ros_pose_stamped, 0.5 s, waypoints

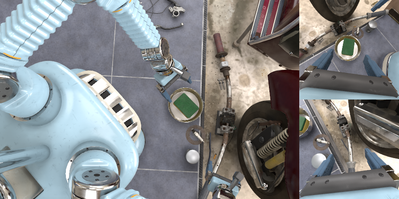R 373 -480 104, 47 14 -87, 42 -90 8, 94. L 450 -131 168, 1 -60 -80, -100 -2 0, 94. Camera 270 -166 1101, 8 8 -99, 74 -67 0
right_pose: {position: {x: 0.3730, y: -0.4803, z: 0.1044}, orientation: {x: -0.942, y: -0.219, z: -0.254, w: 0.018}}
right_gripper: {position: 0.0940}
left_pose: {position: {x: 0.4500, y: -0.1314, z: 0.1681}, orientation: {x: 0.680, y: -0.663, z: 0.224, w: 0.219}}
left_gripper: {position: 0.0940}

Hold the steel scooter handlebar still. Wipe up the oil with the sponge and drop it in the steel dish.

finished: true
